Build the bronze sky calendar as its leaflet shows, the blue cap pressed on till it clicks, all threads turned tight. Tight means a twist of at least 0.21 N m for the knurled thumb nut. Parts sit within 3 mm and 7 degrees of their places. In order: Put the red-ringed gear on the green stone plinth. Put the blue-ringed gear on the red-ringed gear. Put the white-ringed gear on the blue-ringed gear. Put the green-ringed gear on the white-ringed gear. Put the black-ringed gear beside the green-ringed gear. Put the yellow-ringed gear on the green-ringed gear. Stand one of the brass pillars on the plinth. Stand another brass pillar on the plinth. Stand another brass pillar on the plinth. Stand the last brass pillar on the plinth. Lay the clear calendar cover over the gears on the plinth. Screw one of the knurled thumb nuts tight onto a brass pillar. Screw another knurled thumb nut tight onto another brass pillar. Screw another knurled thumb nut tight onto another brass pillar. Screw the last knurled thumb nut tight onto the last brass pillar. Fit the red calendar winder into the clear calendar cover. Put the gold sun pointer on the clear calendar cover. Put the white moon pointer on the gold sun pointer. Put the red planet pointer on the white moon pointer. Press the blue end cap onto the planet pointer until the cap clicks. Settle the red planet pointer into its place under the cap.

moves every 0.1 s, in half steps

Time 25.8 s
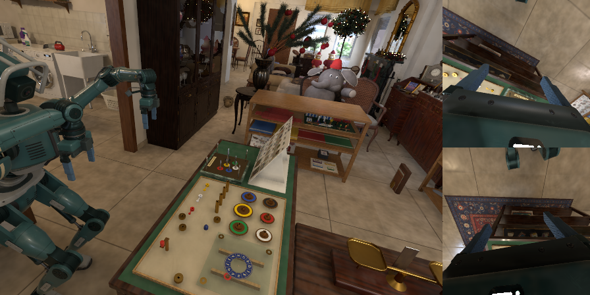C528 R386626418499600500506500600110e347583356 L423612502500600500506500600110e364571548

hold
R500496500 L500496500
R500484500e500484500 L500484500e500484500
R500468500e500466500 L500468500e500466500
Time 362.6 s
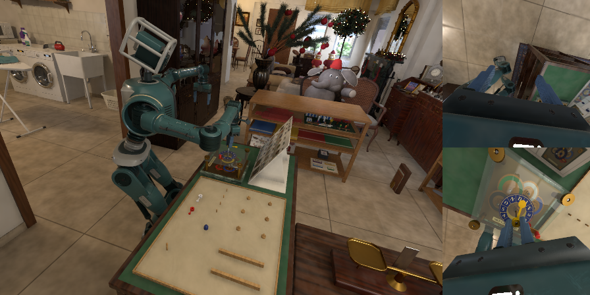C528 R522644519498600499540500408016e496600449 L477621629500600500595500468086e418590670

R498502499500492500500
R499508497500482500500
R501510498501478498500
R500510500503484499500
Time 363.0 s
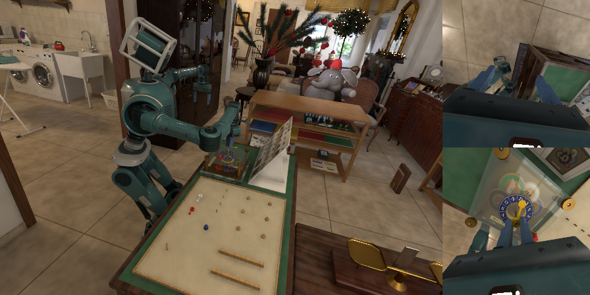C528 R522646518499600499549500413016e496600449 L477621629500600500595500468086e418590670

R500510500
R500510500500500500500
R500510500
R500510500
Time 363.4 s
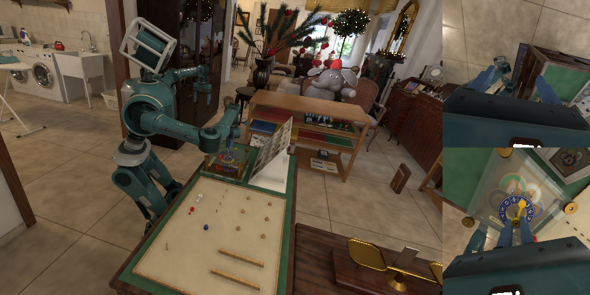C528 R521648519499600500552501414016e496601449 L477621629500600500595500468086e418590670

R500508500
hold
hold
R500502500
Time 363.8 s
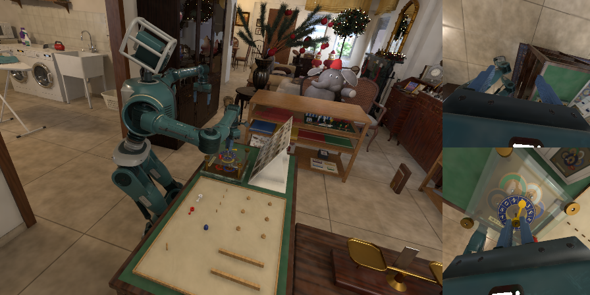C528 R521649519499600500552501414016e496602449 L477621629500600500595500468086e418590670

R501506498
R501514498
R500524500
R500530500
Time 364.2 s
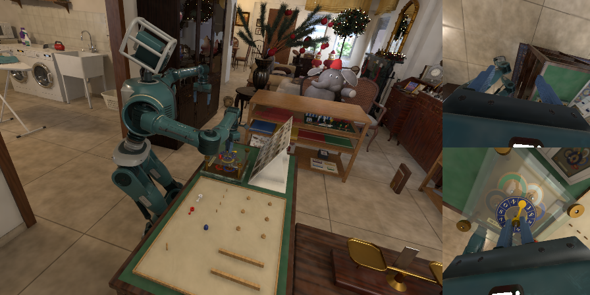C528 R522653518499600500552501414016e496603448 L477621629500600500595500468086e418590670

R500526500
R500520500
R500512500
R500508500
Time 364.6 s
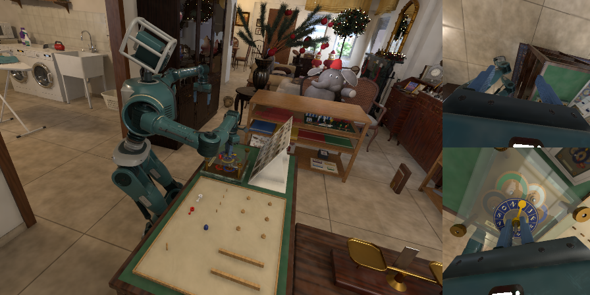C528 R522657518499600500552501414016e495606448 L477621629500600500595500468086e418590670

hold
hold
R500502500500500500522
hold
hold
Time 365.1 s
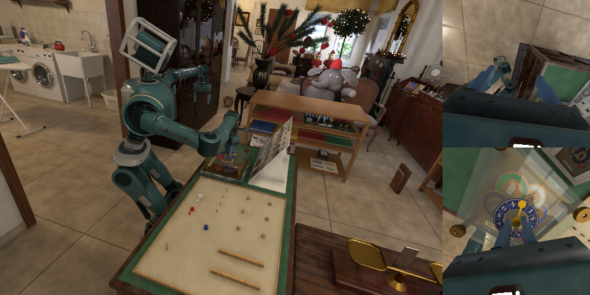C528 R522657518499600500552501414027e495606448 L477621629500600500595500468086e418590670

hold
hold
hold
R500494500
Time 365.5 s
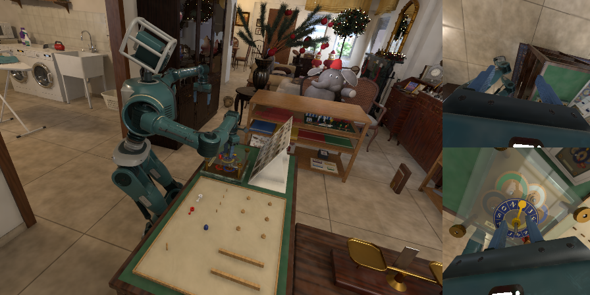C528 R522657518499600500552501414038e495606448 L477621629500600500595500468086e418590670

R500484500
R500466500
R500446500
R492440483500494500500
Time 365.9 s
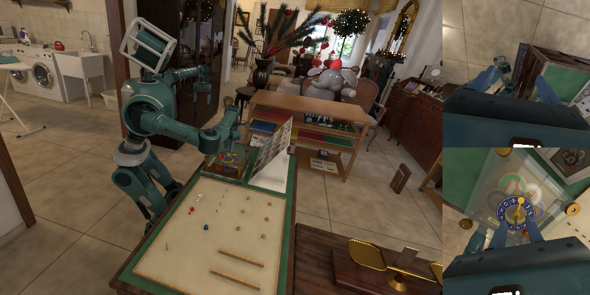C528 R521648518499600500552501415038e496602448 L477621629500600500595500468086e418590670

R475448452500484500500
R465472427500476500500
R461496418500470500500
R458510418497466501500
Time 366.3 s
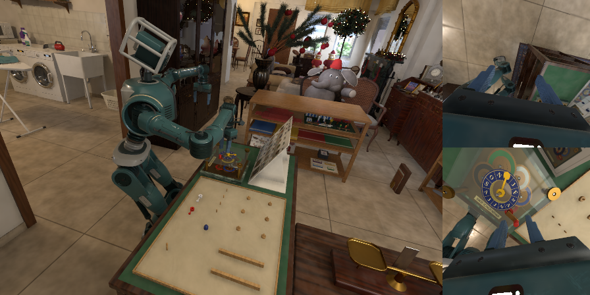C528 R514643502499600500568501426038e489600435 L477621629500600500595500468086e418590670

R461516425497466501500
R464518429500466500500e442498437
R467518431500466500500
R468516434498464499500
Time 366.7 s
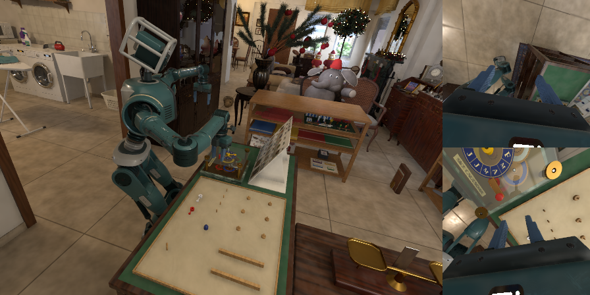C528 R506647486500600500585500447038e476600420 L477621629500600500595500468086e418590670

R469516436497466501500
R467516435499466502500
R466516433500464500500
R467518431500464500500
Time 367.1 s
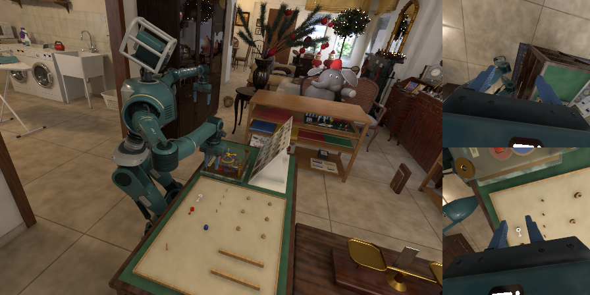C528 R499651472500600500596500472038e461599410 L477621629500600500595500468086e418590670

R467524431500466500500
R466534430498466499500
R466546430498466499500
R473556441499470502500
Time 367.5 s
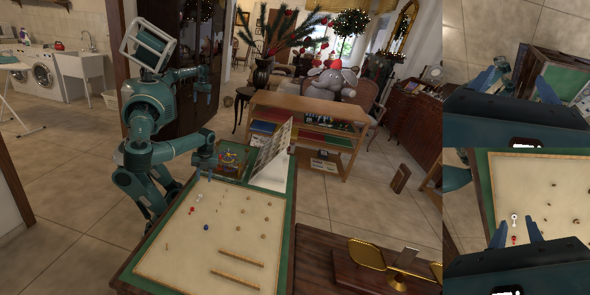C528 R491659456500600499600500497038e442597402 L477621629500600500595500468086e418590670

R483562462499478502500
R491554480500486500500
R497534493
R500518500
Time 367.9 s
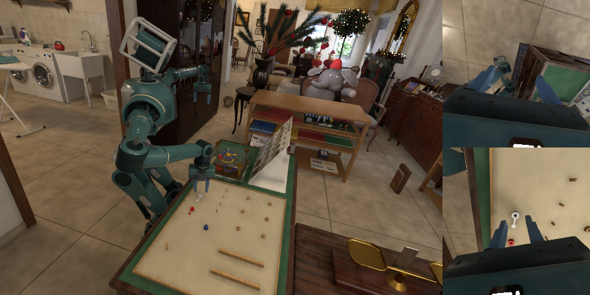C528 R490669452500600500600500506038e437597401 L477621629500600500595500468086e418590670

R500510500
R500504500
hold
hold
R500500500
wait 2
R499506502500498500500
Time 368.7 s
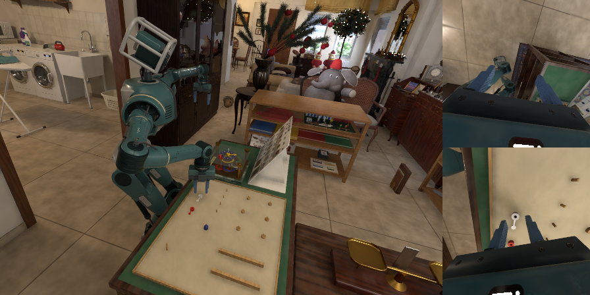C528 R490670452500600500600500506038e438597401 L477621629500600500595500468086e418590670

R499514502
R499522502
R498528503
R498526503
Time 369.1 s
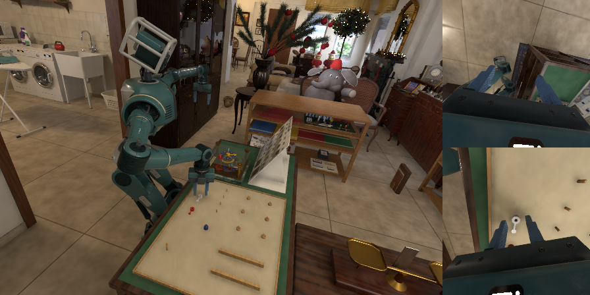C528 R489675453500600500600500507038e439598402 L477621629500600500595500468086e418590670

R502518501
hold
R500502500
hold
hold
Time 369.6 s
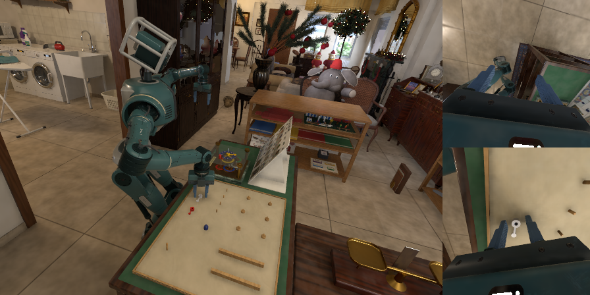C528 R489677453500600500600500507038e440599402 L477621629500600500595500468086e418590670

R498500499500498500462
hold
R500500500
hold
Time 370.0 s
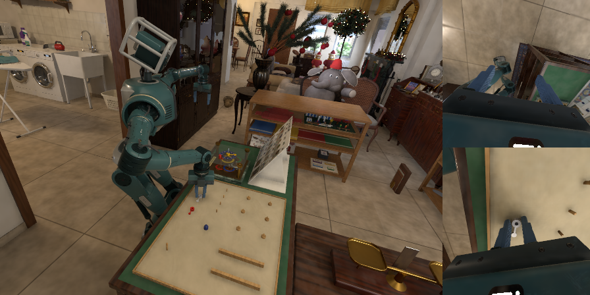C528 R489677453500600500600500507022e440599402 L477621629500600500595500468086e418590670

hold
hold
R500494500
R500484500
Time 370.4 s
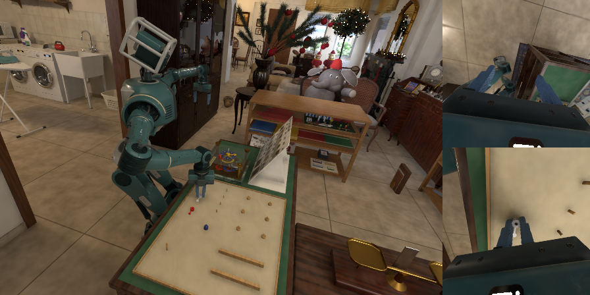C528 R489676453500600500600500507016e440599402 L477621629500600500595500468086e418590670

R501468503500508500500
R503448507500520500500
R511432521500540500500
R521422543502562501500
